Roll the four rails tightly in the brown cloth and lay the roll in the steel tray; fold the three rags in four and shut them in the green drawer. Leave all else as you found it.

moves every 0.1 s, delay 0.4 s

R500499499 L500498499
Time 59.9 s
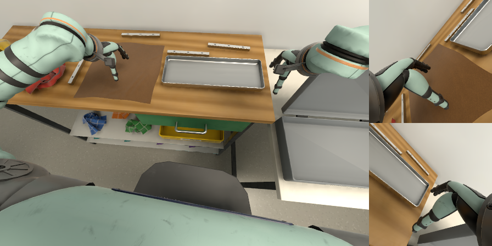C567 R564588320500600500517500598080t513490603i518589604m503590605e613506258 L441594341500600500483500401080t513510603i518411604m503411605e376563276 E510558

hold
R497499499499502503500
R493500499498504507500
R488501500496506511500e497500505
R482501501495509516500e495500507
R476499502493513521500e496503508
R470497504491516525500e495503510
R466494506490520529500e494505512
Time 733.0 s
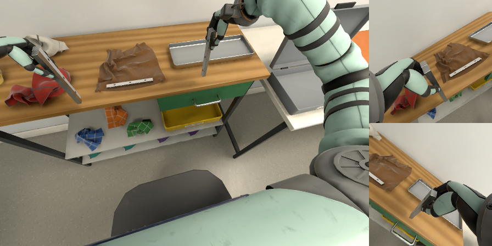C564 R522570347480598495475500597004t515528604i520550605m504541602e599561303 L415572319535594503525493403013t513478604i513443605m505462553e369560236 E485555

B507498501
B505498500
B504499500
hold
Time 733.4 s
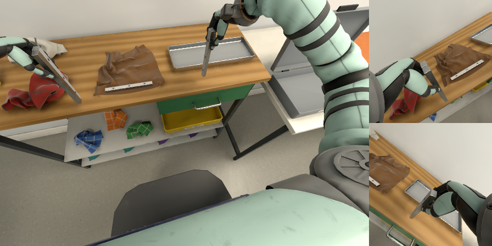C564 R522570347480598495475500597004t515528604i520550605m504541602e599561302 L415572318535594502525493403013t513478604i513443605m505462553e369559236 E485555

hold
B501500500
B502499500
B504499500
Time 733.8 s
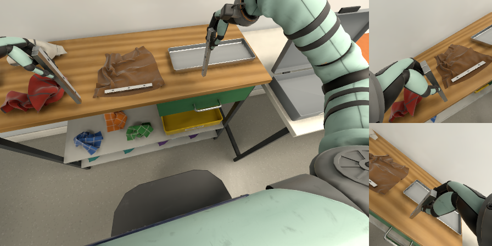C564 R522570347480598495475500597004t515528604i520550605m504541602e599561303 L415572318535594503525493403013t513478604i513443605m505462553e369559236 E485555

B505498500
B506498500
B508498500
B509498500
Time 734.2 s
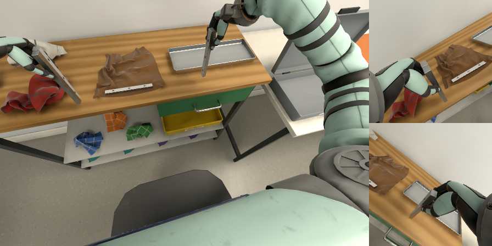C563 R522569348480598495475500597004t515528604i520550605m504541602e599561304 L415572319535594503525493403013t513478604i513443605m505462553e370560237 E485555

B509497500
B509497500
B510497500
B510497500
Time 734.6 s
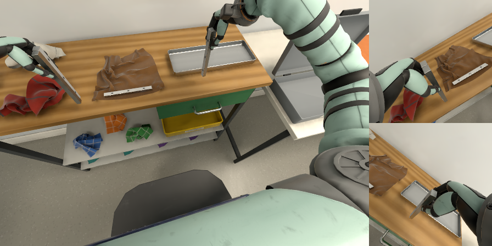C564 R522570347480598495475500597004t515528604i520550605m504541602e599561303 L415572319535594503525493403013t513478604i513443605m505462553e370560236 E485555

B509497501
B508498501
B508498500
B507498500
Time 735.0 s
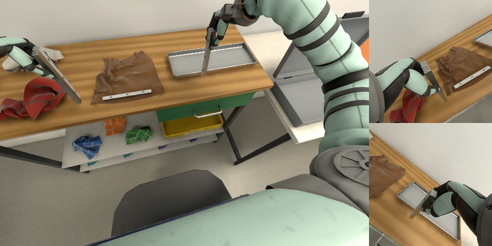C564 R522570347480598495475500597004t515528604i520550605m504541602e599561303 L415572319535594503525493403013t513478604i513443605m505462553e369560236 E485555

B506498500
Lt504466485 B505498500
hold
B501500500
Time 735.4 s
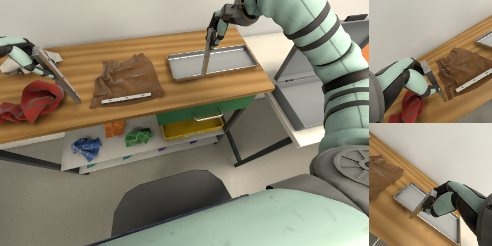C564 R522570347480598495475500597004t515528604i520550605m504541602e599561303 L415572318535594503525493403013t513478604i513443605m505462553e370559236 E485555

hold
B502500500
B503499500
B505498500
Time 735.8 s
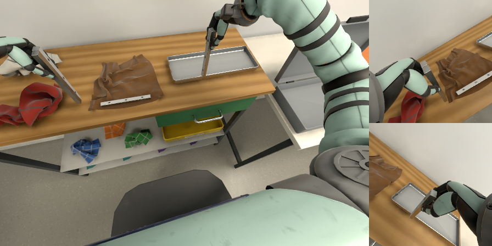C564 R522570347480598495475500597004t515528604i520550605m504541602e599561303 L415572318535594502525493403013t513478604i513443605m505462553e369559236 E485555

B506498500
B507498500
B508498500
B509498500
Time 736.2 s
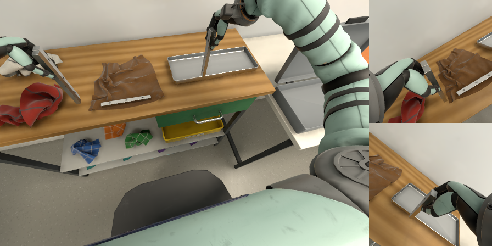C563 R522570348480598495475500597004t515528604i520550605m504541602e599561304 L415572319535594503525493403013t513478604i513443605m505462553e370560237 E485555

B509497501
B509497501
B510497500
B510497500
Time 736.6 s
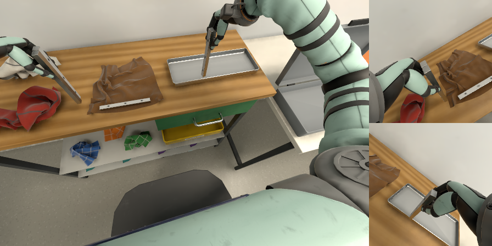C564 R522570347480598495475500597004t515528604i520550605m504541602e599561303 L415572319535594503525493403013t513478604i513443605m505462553e370560236 E485555

B509497500
B508498500
B507498500
B506498500
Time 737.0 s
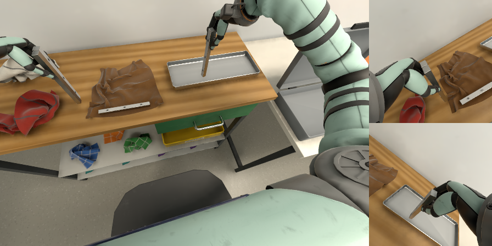C564 R522570347480598495475500597004t515528604i520550605m504541602e599561303 L415572319535594503525493403013t513478604i513443605m505462553e369560236 E485555

B505499500
B504499500
hold
B501500500
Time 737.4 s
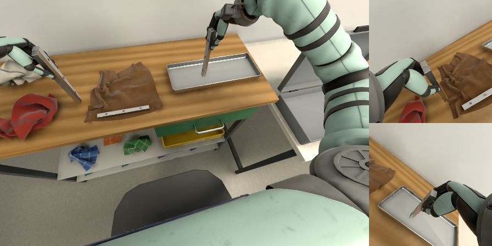C564 R522570347480598495475500597004t515528604i520550605m504541602e599561303 L415572318535594503525493403013t513478604i513443605m505462553e370559236 E485555

B503499500
B505498500
B506498501
B507498501
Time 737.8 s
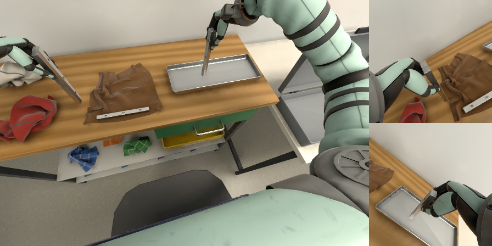C564 R522570347480598495475500597004t515528604i520550605m504541602e599561303 L415572318535594502525493403013t513478604i513443605m505462553e370559236 E485555

hold
hold
hold
hold
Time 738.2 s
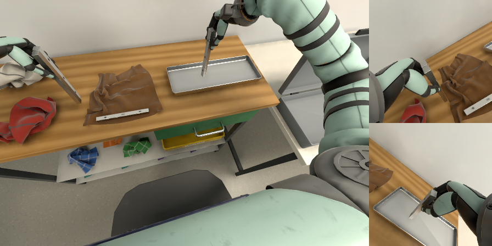C564 R522570348480598495475500597004t515528604i520550605m504541602e599561303 L415572319535594503525493403013t513478604i513443605m505462553e370560236 E485555

hold
hold
hold
hold
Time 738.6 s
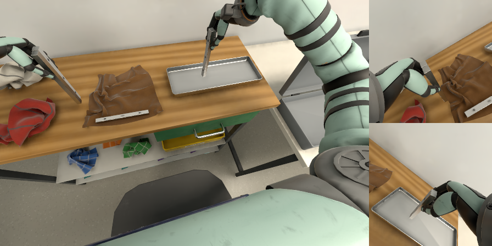C564 R522569347480598495475500597004t515528604i520550605m504541602e599561303 L415572318535594503525493403013t513478604i513443605m505462553e369559236 E485555

hold
L501498498
E510500
E532500
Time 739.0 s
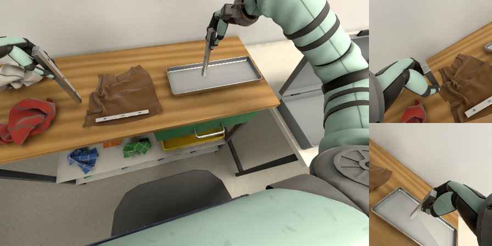C564 R522570347480598495475500597004t515528604i520550605m504541602e599561303 L415572319535594502525493403013t513478604i513443605m505462553e370559236 E485555

E554500
E560500
E544500
hold
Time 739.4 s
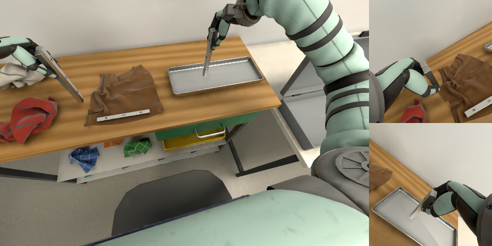C564 R525570347480598495477500597004t515528604i520550605m504541602e601561301 L417572320535594502523493403013t513478604i513443605m505462553e370560239 E486555

hold
hold
hold
hold
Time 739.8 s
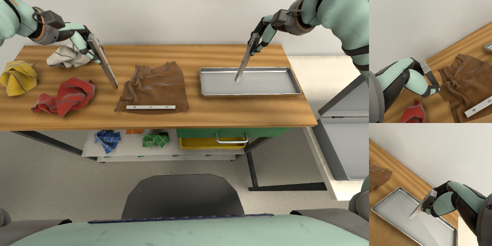C564 R550569338479598500499500600004t515528604i520550605m504541602e614561277 L439572336535594494501493400013t513478604i513443605m505462553e375560267 E499555

hold
Rt505517494
hold
R503498498
R514499493500502499500
R526500487500504499500
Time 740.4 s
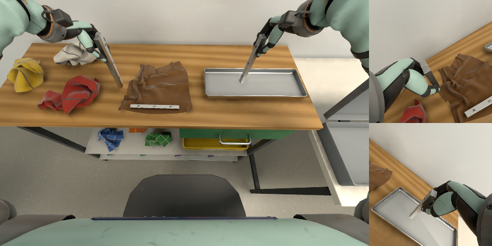C564 R552569337479598500501500600004t515528604i520550605m504541602e615561275 L441572337535594494499493400013t513478604i513443605m505462553e376560269 E500555

R531500484499504498500
R532501484499504498500e516497475
R532501485499505498500e514498475 Lt503466485
R532501486499505498500
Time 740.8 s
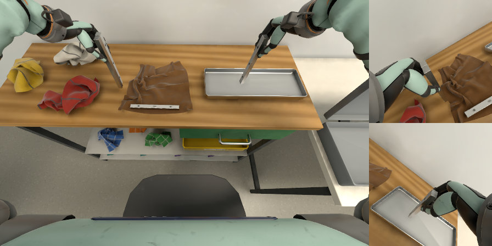C564 R556570335480598500503500600005t516528605i520550605m504541602e619560269 L441572337535594493499493400013t513478604i513443605m505462553e376560269 E500555

R531501485499504498500
R531501485499504498500
R532501485499505498500e509498473 Lt505466485
R531501485499505497500e506502477
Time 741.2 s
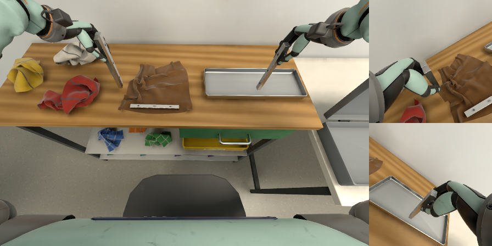C564 R570571329482598501510501600005t516528605i520550605m504541602e626558257 L441572337535594494499493400013t513478604i513443605m505462553e376559269 E500555

R524502486499504497500e504502482
R517503489499503497500
R514502490499503497500
R513502489500503497500
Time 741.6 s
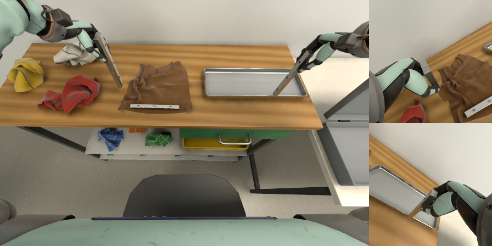C564 R584573323485599501516502599005t516528605i520550605m504541602e630558244 L441572337535594494499493400013t512478604i513443605m505462553e376560269 E500555

R513502489500503498500
R514502489500503498500t503517494
R514502489499503497500
R513502489499503497500
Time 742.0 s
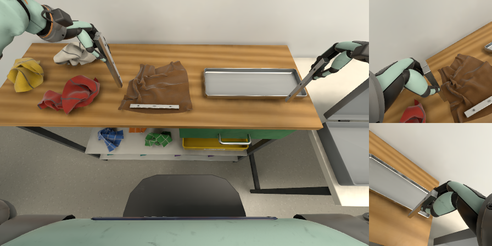C564 R592574319489599500521502598005t516528605i520550605m504541602e632559237 L441572337535594493499493400013t512478604i513443605m505462553e376560269 E500555

R513502489500503498500
R512502490500502498500
R508500493
R502498497500501499500 Lt506466485
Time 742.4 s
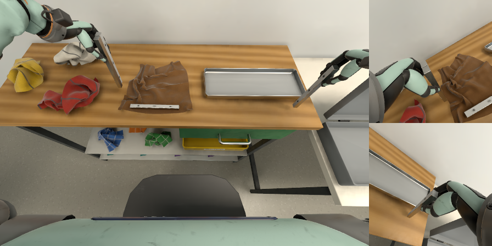C564 R597576315492600500525502597005t516528605i520550605m504541602e632560233 L441572337535594494499493400013t512478604i513443605m505462553e376560269 E500555

hold
hold
R500500499
R500502498
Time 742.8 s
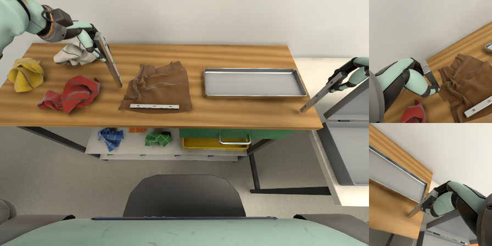C564 R602578312494600500528501596005t516528605i520550605m504541602e632563229 L441572337535594494499493400013t512478604i513443605m505462553e376560269 E500555

R500503498e498507502
R500503499 Lt504466485
R499503499
R498502498
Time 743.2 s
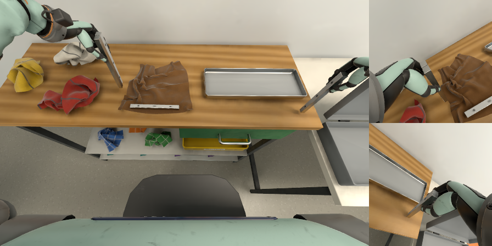C564 R602579312495600500528501596005t516528605i520550605m504541602e632563228 L441572337535594494499493400013t513478604i513443605m505462553e376560269 E500555

R491500498500500497500
R483499499500500494500
R477500499500500493500
R474501499500500493500e502480520
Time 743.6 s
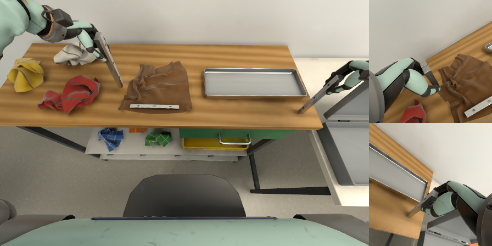C564 R602581312495600500528501596005t516528605i520550605m504541602e631566229 L441572337534594494499493400013t513478604i513443605m505462553e376560269 E500555

R474504498500499493500
R475507498500499493500
R476509498500500494500
R477511498500500494500
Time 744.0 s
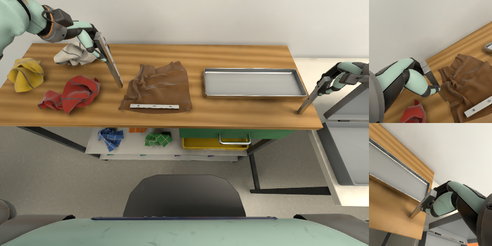C564 R596582312502600500529499596005t516528605i520550605m504541602e632560232 L441572337534594494500493400013t513478604i513443605m505462553e376560269 E500555

R478513499500500494500
R479515499500500494500
R480516498500500494500
R482516498500499494500
